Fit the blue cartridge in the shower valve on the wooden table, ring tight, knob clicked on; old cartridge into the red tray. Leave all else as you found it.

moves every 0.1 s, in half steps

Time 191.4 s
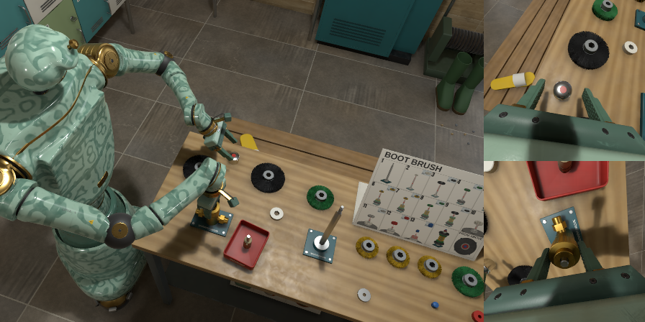C555 R493784398501600498450499413052e435731355 L509789465564576489483500401072e440747535

R498500503503606502500
R498500503506608502500
R498500503504608501500
R499500504504608501500
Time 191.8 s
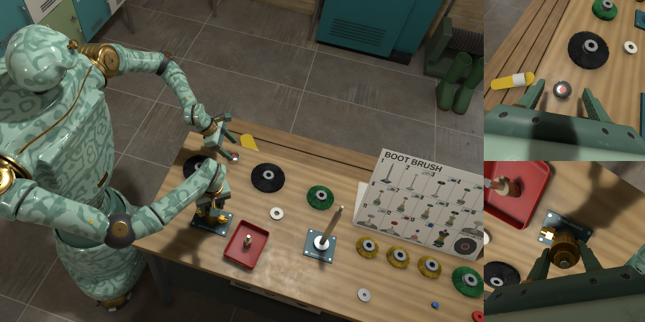C555 R493784398500600499403500475052e435729355 L509789465564576489483500401072e440747535

R499500504503606502500
R499500504502606501500
R499500504502606501500
R499500504503608502500
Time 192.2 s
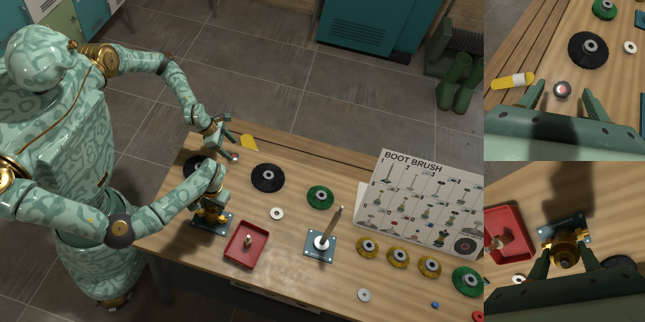C555 R493784398500600499415501552052e436727354 L509789465564576489483500401072e440747535

R499500504503608502500
R499500504503608502500
R501500506503606502500
R501500506503606502500
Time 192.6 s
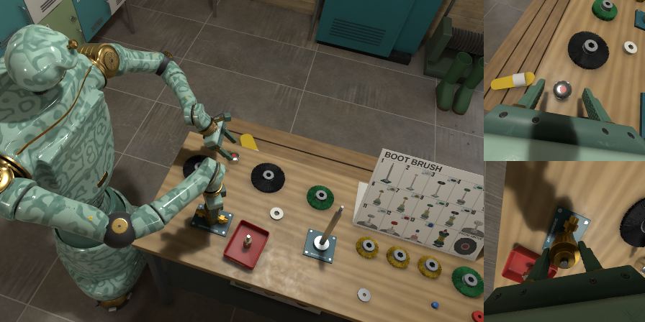C555 R492784398501600498478502597052e436725353 L509789465564576489483500401072e440747535

R501502506503606502500
R499502504503608502500
R501502503504608501500
R501502503504606501500
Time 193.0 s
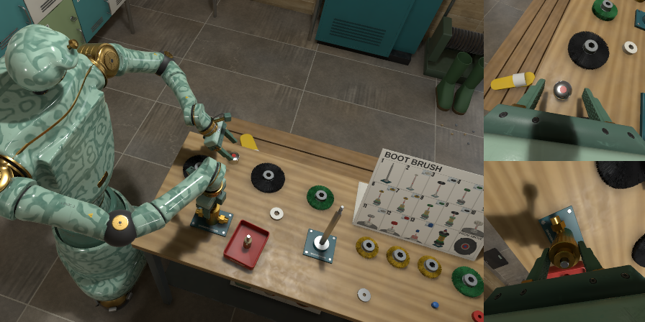C555 R493784399500600498554502584052e437723354 L509789466564576489483500401072e440747535

R501502503504608501500
R501502503504600501500e503484495
R499502502503562499500
R499502502503524499500
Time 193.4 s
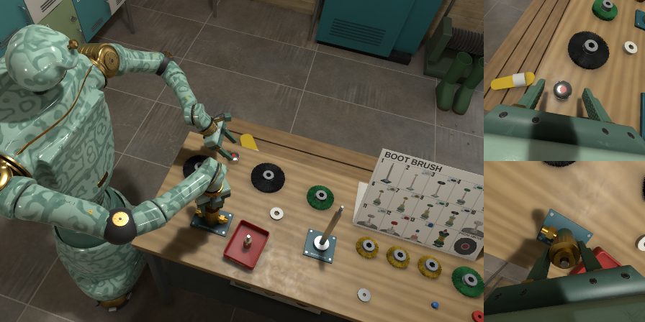C555 R493784399500600499591501542052e438719353 L509789466564576489483500401072e440747535

hold
hold
R499502502501498498512
hold
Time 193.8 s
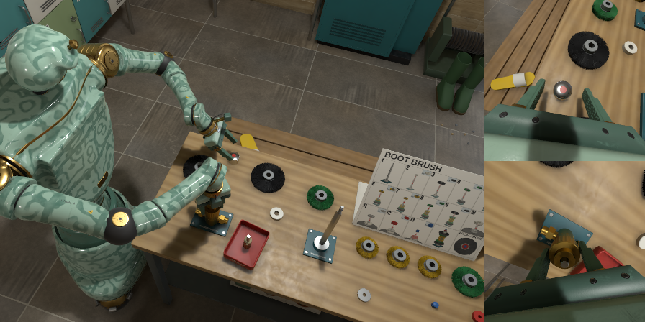C555 R493784399500600499592500539064e438719353 L509789465564576489483500401072e440747535

hold
hold
R500498500500492500500
R500498500500456500500
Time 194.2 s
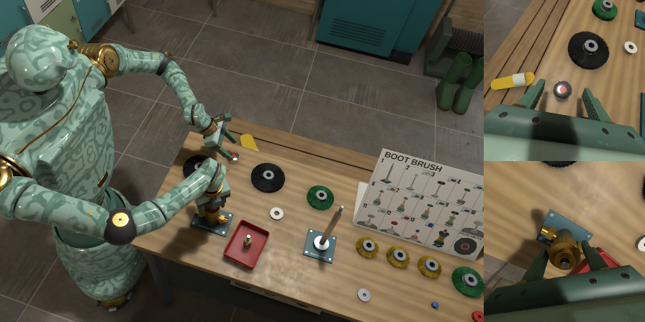C555 R493785399500600499591500542064e438720353 L509789465564576489483500401072e440747535

R500498500501416498500
R498498499501396498500
R498500499499392497500
R500500500499392497500
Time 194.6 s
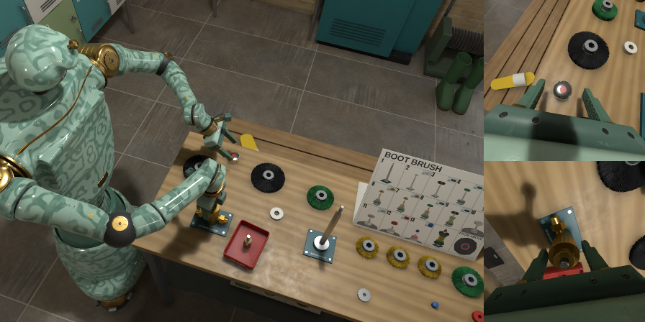C555 R493785399500600500533500594064e437723353 L509789465564576489483500401072e440747535

R500498500499394497500
R500498500499394497500
R500500500498394499500
R500500500498392499500
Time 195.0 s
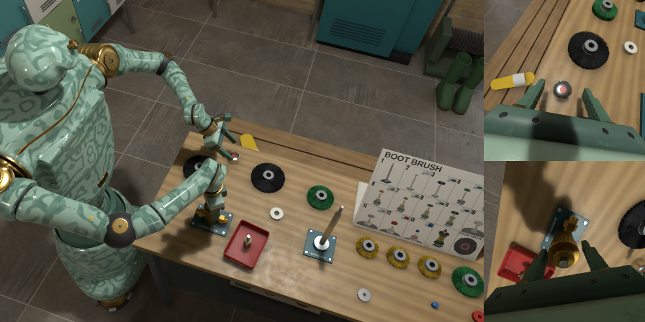C555 R493785399500600500456500590064e436725354 L509789465564576489483500401072e440747535

R500500500499394497500
R498498499499392497500
R498498499499394497500
R500498500499392497500
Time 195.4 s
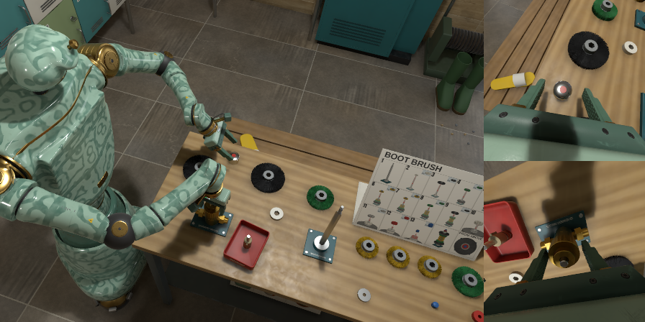C555 R493785399500600500405500531064e436728354 L509789465564576489483500401072e440747535

R500498500499394497500
R500500500498394499500
R500500500498392499500
R500500500499392497500
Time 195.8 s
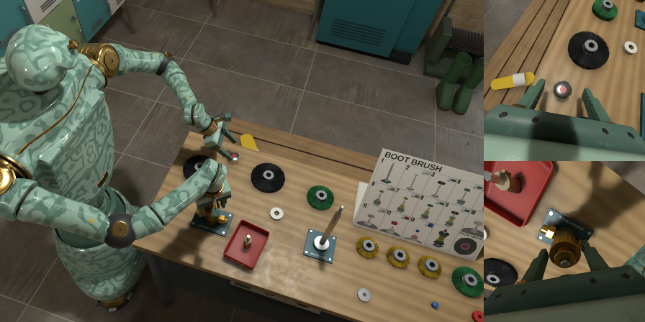C555 R493785399499600500408499462064e435730355 L509789466564576489483500401072e440747535

R500498500499394497500
R498498499499394497500
R497500501499394497500
R500500500499392497500
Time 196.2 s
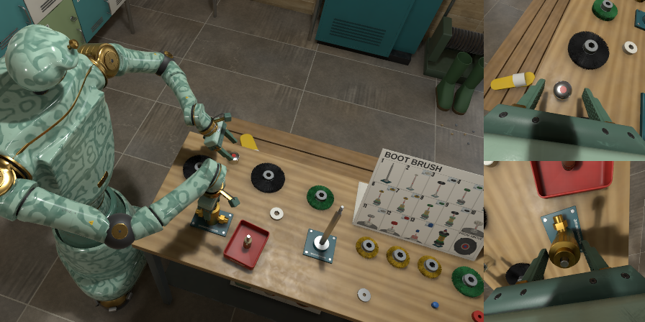C555 R493785399500600500472500404064e435732356 L509789466564576489483500401072e440747535

R500498500499394497500
R500498500499392497500
R500500500499394497500
R500500500499394497500
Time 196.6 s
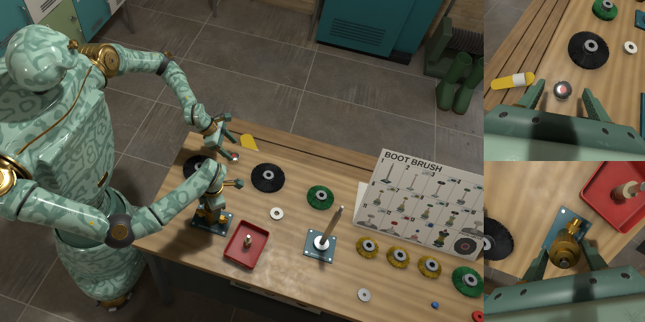C555 R493785399500600500550500413064e434733357 L509789466564576489483500401072e440747535

R498498499499400497500
R498498499498438499500
R498500499500478500500
hold
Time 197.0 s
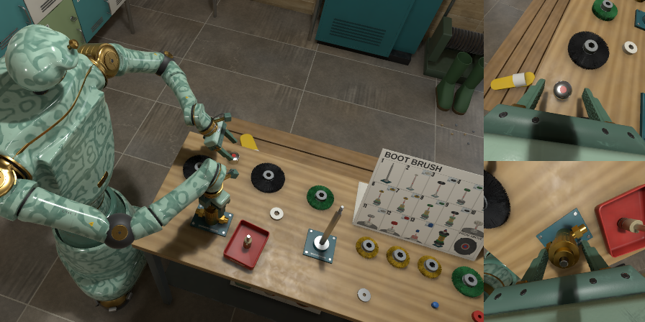C555 R493785399500600500579500438064e434734357 L509789466564576489483500401072e440747535

hold
R500498500500500500460
R500498500500500500460
R499498502500500500460
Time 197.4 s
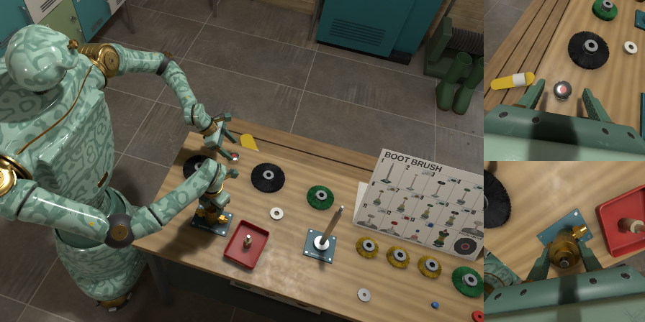C555 R493785399500600500579500438052e434734357 L509789466564576489483500401072e440747535

R501498498498502499490
R500498500500508500490
R500500500500544500490
R500500500500584500500
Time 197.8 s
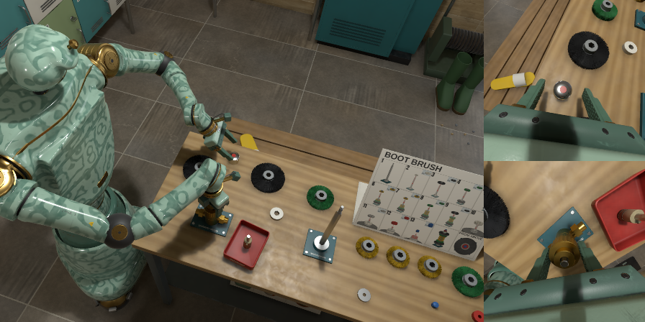C555 R493785399500600500563500422052e434734357 L509789465564576489483500401072e440747535

R500500500501604503500
R500500500501608503500
R500500500502608504500
R499500502503608502500
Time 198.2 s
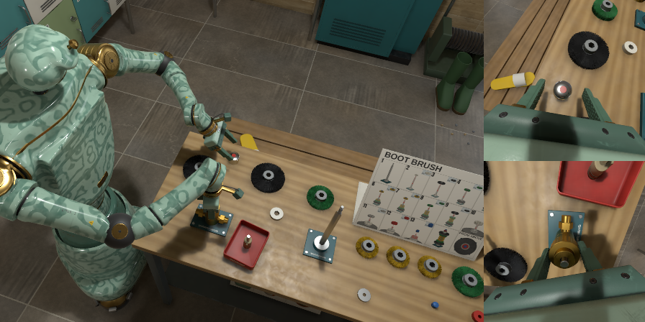C555 R493785399500600499488499401052e434733356 L509789466564576489483500401072e440747535

R499500502503608502500
R499500502503606502500e503488492
R498500503503606502500
R498500503504608501500
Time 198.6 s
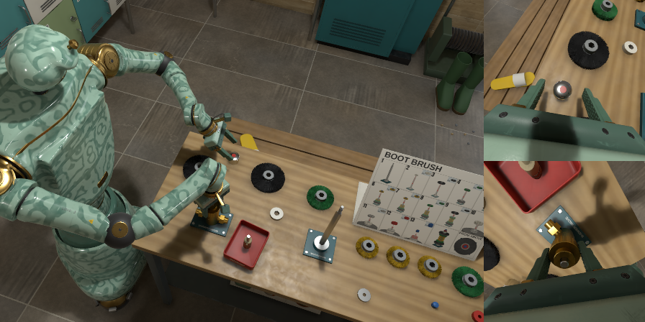C555 R493785398500600498421499439052e435730355 L509789465564576489483500401072e440747535

R499500504504606501500
R499500504504608501500
R499500504503608502500
R499500504502608501500
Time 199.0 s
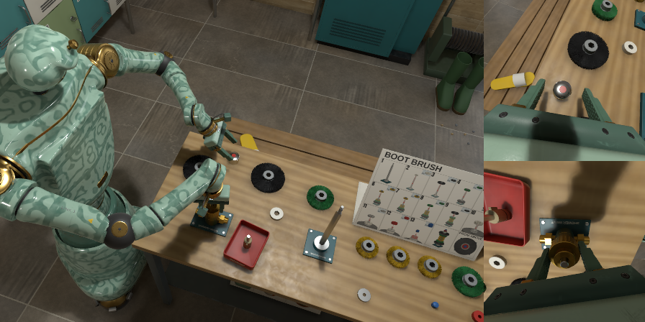C555 R493785398500600499401500515052e436729354 L509789465564576489483500401072e440747535

R499500504502608501500
R499500504503606502500
R499500504503606502500
R499500504503608502500
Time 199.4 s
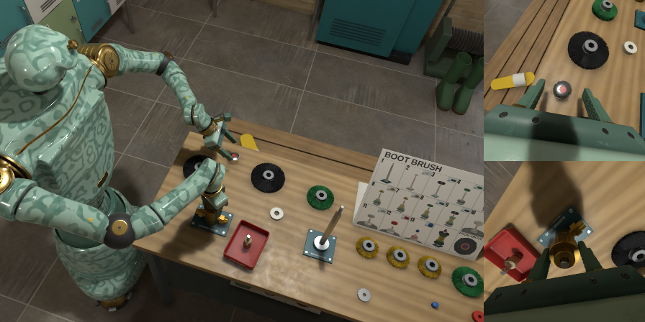C555 R493785398501600499441502581052e436727354 L509789465564576489483500401072e440747535

R499502504503606502500
R499502504503608502500
R499502504505606503500
R499502504505606503500
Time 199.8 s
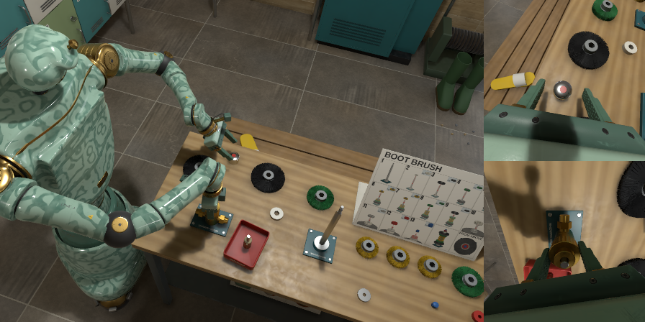C555 R493785398501600498508502600052e437724353 L509789466564576489483500401072e440747535

R499502504503608502500
R499502504504608501500
R499502504504606501500
R498502503504600501500
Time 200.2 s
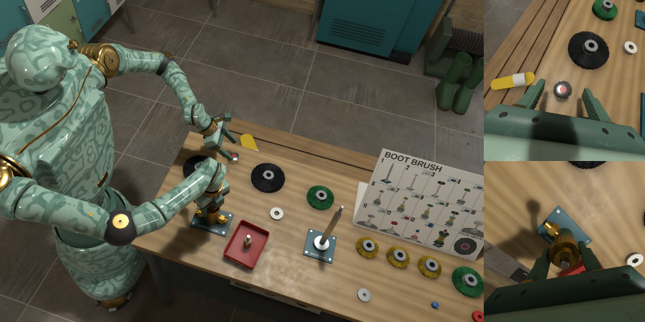C555 R493784399500600499583501556052e438721353 L509789465564576489483500401072e440747535

R499502502504562501500
R499502502503522499500
hold
hold
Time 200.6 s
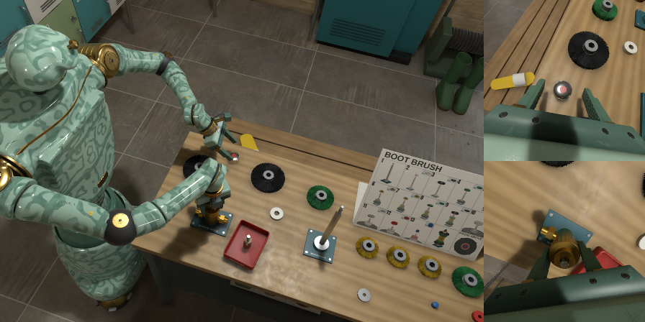C555 R493784399500600499592501540052e438721353 L509789466564576489483500401072e440747535

R499502502501500498512
hold
hold
hold
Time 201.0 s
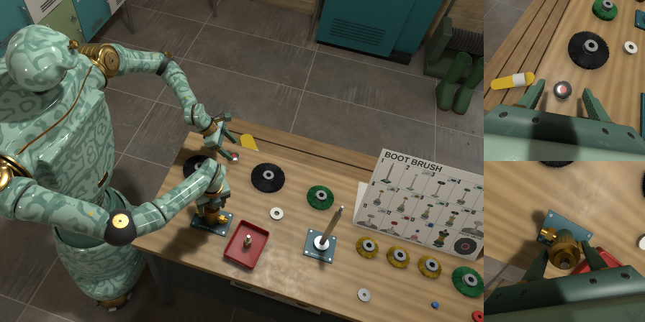C555 R493785399500600500592500540064e438721353 L509789466564576489483500401072e440747535

R500500500500492500500
R500498500500454500500
R499498502501414498500
R498498499499396497500
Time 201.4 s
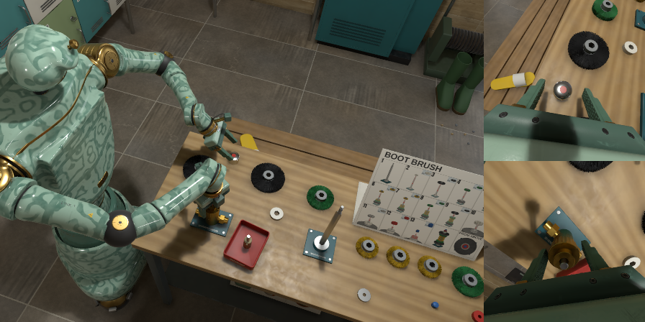C555 R493785399500600500567500574064e437722353 L509789466564576489483500401072e440747535

R498500499499394497500
R500500500499394497500
R500498500498394499500
R500498500498392499500
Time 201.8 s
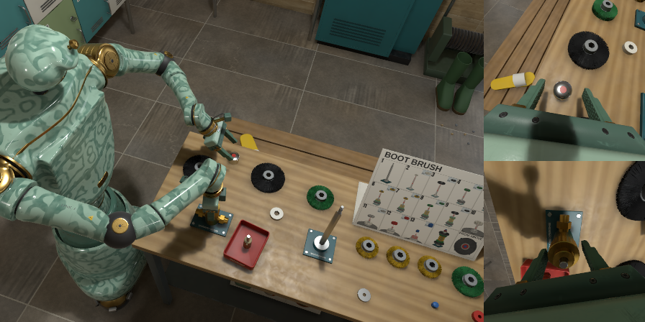C555 R493785399500600500494500600064e437725353 L509789466564576489483500401072e440747535

R500500500499392497500
R500500500499392497500
R498498499498394499500
R500498500498394499500
